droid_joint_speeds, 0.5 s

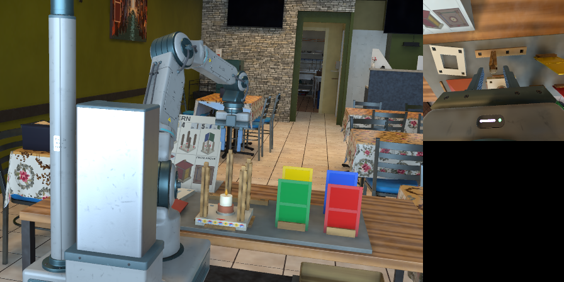R joints -11 33 -33 82 19 71 -24, 610 -102 199, 1 1 -100, 0 -100 -1, 44. Torso joints 491. Base. Camera -994 -339 504, 97 18 -17, 20 -98 5

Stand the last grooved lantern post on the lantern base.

[0.01, 0.06, 0.04, 0.11, 0.03, -0.16, -0.03, 0.60, 0.000, 0.000, 0.000, 0.000]
